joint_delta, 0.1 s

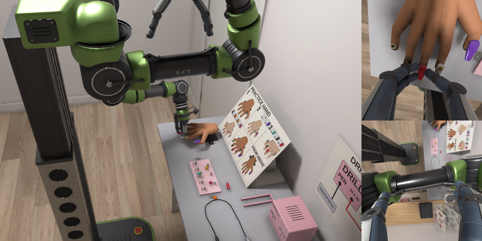R joints -5 81 125 -4 115 2, 276 -197 1628, 0 0 -100, 100 0 0, 126, tips 0 -75 146, 12 74 147, -12 74 147. L joints 18 -5 84 36 -87 76, 412 268 847, 0 5 -100, 15 -99 -5, 10, tips 0 14 145, 12 -13 147, -12 -13 146. Torso joints 808. Base. Camera 88 -982 2021, 19 74 -65, 98 -22 3

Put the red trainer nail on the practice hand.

L500500503500497502490t500498499i500504500m500503500 B500500500
